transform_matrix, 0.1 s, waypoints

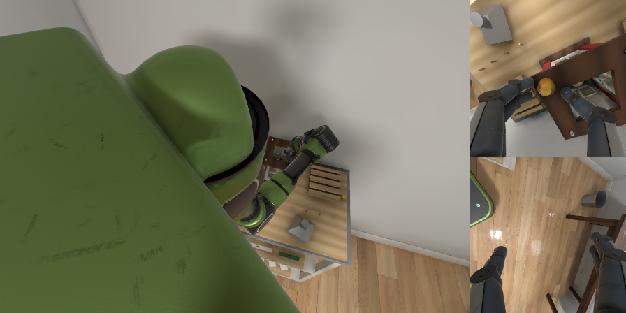R 340 -317 110, 40 -15 -90, 85 -31 43, 126, tips 0 -75 146, 12 74 147, -12 74 147. L 499 449 208, 1 -3 -100, -30 95 -4, 42, tips 0 29 146, 12 -29 147, -12 -31 146. Base. Head 68 55. Camera 60 68 998, 22 54 -82, 93 -38 0
right matrix: 0.344 0.849 0.400 0.340 0.939 -0.312 -0.146 -0.317 0.001 0.426 -0.905 0.110; gripper: 0.126; thumb: 0.000 -0.075 0.146; index: 0.012 0.074 0.147; middle: -0.012 0.074 0.147
left matrix: -0.953 -0.303 0.010 0.499 -0.303 0.952 -0.034 0.449 0.001 -0.036 -0.999 0.208; gripper: 0.042; thumb: 0.000 0.029 0.146; index: 0.012 -0.029 0.147; middle: -0.012 -0.031 0.146
base: 0.000 0.000 0.000
head: 1.181 0.952

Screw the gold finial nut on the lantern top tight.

right matrix: 0.344 0.849 0.401 0.339 0.939 -0.312 -0.145 -0.316 0.001 0.426 -0.905 0.111
left matrix: -0.953 -0.303 0.010 0.499 -0.303 0.952 -0.034 0.450 0.000 -0.036 -0.999 0.208; gripper: 0.041; index: 0.012 -0.028 0.147; middle: -0.012 -0.028 0.147
head: 1.176 0.953
